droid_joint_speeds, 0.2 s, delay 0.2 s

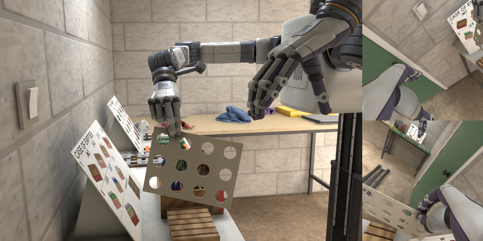R joints 90 17 -96 90 108 -38 -17, 502 135 293, -7 22 -97, 15 97 20, 0, tips 16 41 123, 23 53 125, 8 53 124, -10 41 57, -21 40 52. L joints 112 112 -86 134 -93 79 -157, 349 430 390, 0 0 -100, -100 0 0, 96, tips 15 12 123, 21 -106 124, 4 -106 125, -13 -107 122, -28 -104 102. Torso joints 796. Base. Camera 580 895 467, -12 -97 -19, -99 13 -2

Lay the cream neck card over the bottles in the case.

[-0.45, 0.51, 0.31, 0.62, -1.98, 0.12, 1.47, 1.00, 0.000, 0.000, 0.000, 0.000, 0.000, 0.000, 0.000, 0.000, 0.000, 0.000, 0.000, 0.000, -0.003, 0.008, -0.007, 0.03, -0.06, 0.07, -0.03, 0.05, 0.09, 0.03, 0.00, 0.000, 0.000, 0.000, 0.000, 0.000, 0.000, 0.000, 0.000, 0.000, 0.000, 0.000, 0.000, 0.000, 0.000, 0.000, -0.028, 0.000, 0.000, 0.00]
